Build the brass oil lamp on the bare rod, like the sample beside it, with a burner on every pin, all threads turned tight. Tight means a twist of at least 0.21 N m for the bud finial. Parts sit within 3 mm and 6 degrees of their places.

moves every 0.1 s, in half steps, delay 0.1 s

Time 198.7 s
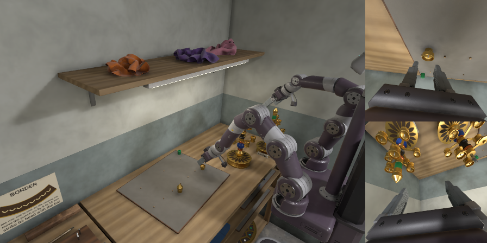C526 R633618562465579551417500444094e691574475 L532696523460579547424500435040e581595465

L502498497
hold
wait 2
L499512497500500500505
L500524496
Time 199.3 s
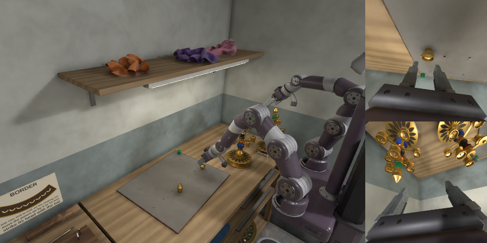C526 R633618562465579551417500444094e691574475 L532696523460579547424500435040e581595465

L502528497
L501522498
L501510498
hold
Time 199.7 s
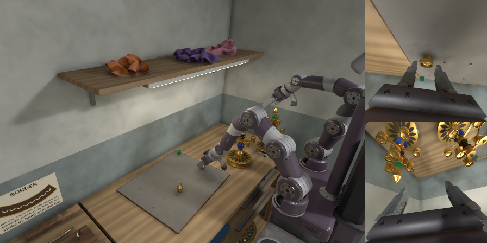C526 R633618562465579551417500444094e691574475 L532701522460579547424500435045e579598467

hold
hold
L501498498500500500460
L501498498500500500460
